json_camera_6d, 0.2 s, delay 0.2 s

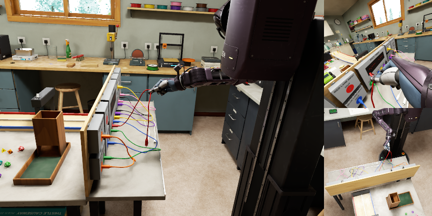R -44 -62 986, -81 58 -5, -32 -37 87, 0, tips 23 41 104, 15 39 104, 5 37 57, -8 34 51, -18 34 46. Base. Camera 611, 6 -93 -38
{"arm": {"position": [-0.044, -0.062, 0.986], "rotation": [-0.485, -0.728, -0.484, -0.318, -0.369, 0.873], "gripper": 0.000, "thumb": [0.023, 0.041, 0.104], "index": [0.015, 0.039, 0.104], "middle": [0.005, 0.037, 0.057], "ring": [-0.008, 0.034, 0.051], "little": [-0.018, 0.034, 0.046]}, "base": [0.000, 0.000, 0.000]}

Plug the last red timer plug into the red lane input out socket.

{"arm": {"position": [-0.044, -0.063, 0.990], "rotation": [-0.485, -0.730, -0.482, -0.319, -0.365, 0.875], "gripper": 0.000, "thumb": [0.014, 0.046, 0.102], "index": [0.015, 0.034, 0.102], "middle": [0.005, 0.037, 0.058], "ring": [-0.008, 0.034, 0.051], "little": [-0.018, 0.034, 0.046]}, "base": [0.000, -0.001, 0.000]}
